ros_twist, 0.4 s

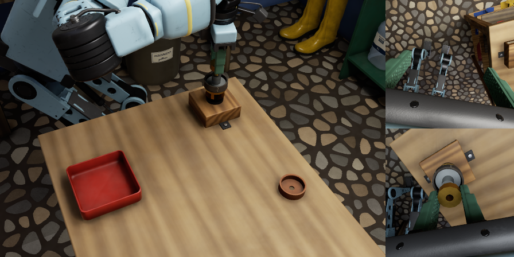R 412 -354 154, 0 -1 -100, 21 -98 0, 32. L 426 -76 262, 0 0 -100, 0 -100 0, 110. Camera 379 -1176 782, -2 70 -72, 100 4 2

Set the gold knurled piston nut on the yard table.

right_twist: {linear: {x: -0.047, y: -0.157, z: -0.063}, angular: {x: 0.00, y: 0.00, z: -1.05}}
right_gripper: {position: 0.000}
left_twist: {linear: {x: 0.000, y: 0.000, z: 0.000}, angular: {x: 0.00, y: 0.00, z: 0.00}}
left_gripper: {position: 0.110}
